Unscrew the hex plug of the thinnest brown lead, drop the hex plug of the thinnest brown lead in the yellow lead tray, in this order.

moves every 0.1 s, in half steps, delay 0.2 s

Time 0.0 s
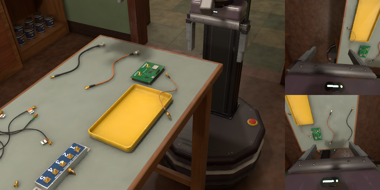C539 R464595480500600500414500552110e436508545 L534609417500600500414500552110e584565490

R503498501 L503498501
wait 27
L497504512500494500460
L490512524500486500460
L479522542500474500460
L470530558500462500500
L463538572498454501460
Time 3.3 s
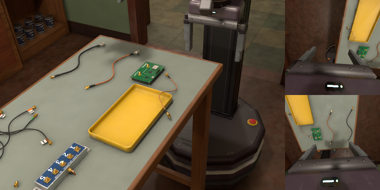C539 R464595480500600500414500552110e436508545 L532611420500600500411500545110e585566493

L458542579498450501460
L456544582501448502460
L458544579501446502460
L456546580500446500500
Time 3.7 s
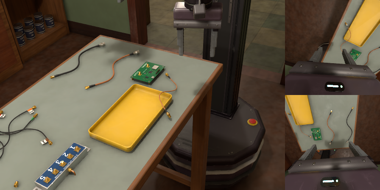C539 R464595480500600500414500552110e436508545 L523619437500600499401500510053e590569499

L457546577500448500500
L467546566501454502500
L475546550501464502500
L485552530500482500500
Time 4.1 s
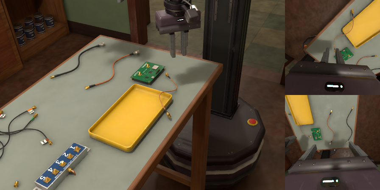C539 R464595480500600500414500552110e436508545 L512631455500600500406500466020e590569502

L496556515
L501546506
L501530502
L503512501499500503500
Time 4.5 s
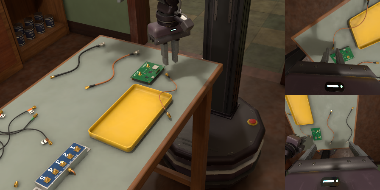C539 R464595480500600500414500552110e436508545 L510642459501600500409501458020e587569503

hold
hold
hold
hold
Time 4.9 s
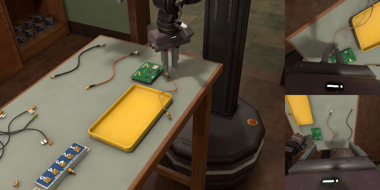C539 R464595480500600500414500552110e436508545 L510645460500600500409500458020e587569503

L502500499
hold
hold
hold
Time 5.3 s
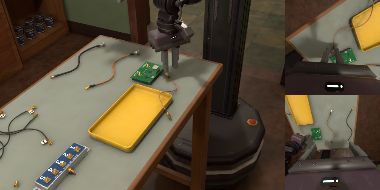C539 R464595480500600500414500552110e436508545 L510645459500600500409500458020e587569503

hold
L501502502
L500506500500498500500
L500508500
L500508500500498500500
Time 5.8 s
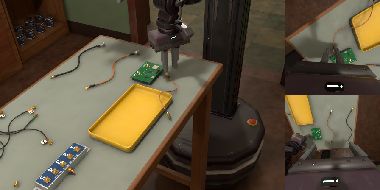C539 R464595480500600500414500552110e436508545 L510646460500600500409500458020e587568503

L500508500500496500500
L500508500
L500508500
L503508501
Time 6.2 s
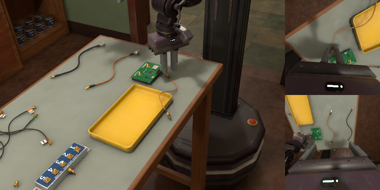C539 R464595480500600500414500552110e436508545 L509648459500600500410500456020e585568502

L503508501
L503510501
L503510501
L503508501
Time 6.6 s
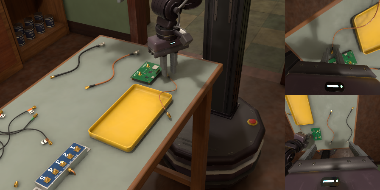C539 R464595480500600500414500552110e436508545 L509650459500600500410500456020e584568502

L503508501
L503508501
L503508501
L502508499
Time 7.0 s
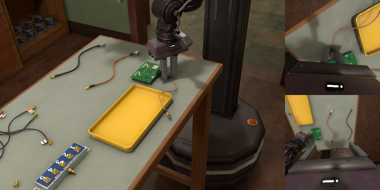C539 R464595480500600500414500552110e436508545 L509653459500600500410500456020e584568502

L503510501
L503498501
hold
hold
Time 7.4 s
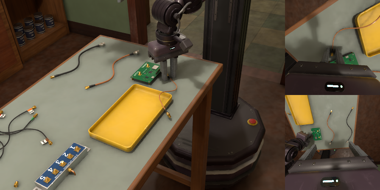C539 R464595480500600500414500552110e436508545 L509654459500600500410500456020e583567502

hold
hold
hold
hold
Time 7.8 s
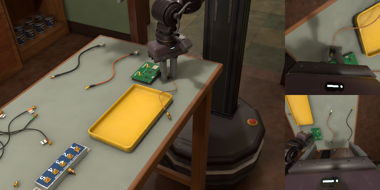C539 R464595480500600500414500552110e436508545 L509654459500600500410500456020e583568502

hold
L503498501500500500480
hold
hold
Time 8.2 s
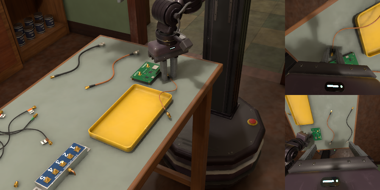C539 R464595480500600500414500552110e436508545 L509653459500600500410500456020e583568502

hold
hold
hold
L502496499
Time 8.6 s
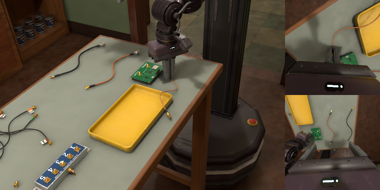C539 R464595480500600500414500552110e436508545 L509653460500600500410500456004e583568502

L502488499
L503472497501500502500
L503448497501502502500
L502428495
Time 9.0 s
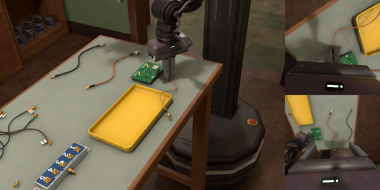C539 R464595480500600500414500552110e436508545 L509650459500600500410500456004e584568502

L501414493498502501500
L502408490498502501500
L499406487498504501500
L492408482497506503500
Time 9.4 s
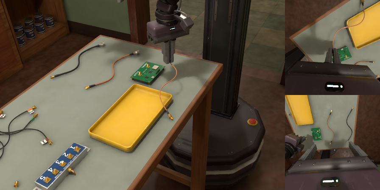C539 R464595480500600500414500552110e436508545 L509632457499600499409498458004e588569503

L481420465494510507500
L467442447491518508500
L451470432486526513500
L444492426486528517500
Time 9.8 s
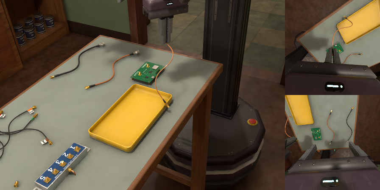C539 R464595480500600500414500552110e436508545 L502615447493600494405491469004e585568499

L447502431486526517500
L457506444487522514500
L472504464491516510500
L485502480494510507500e490490481
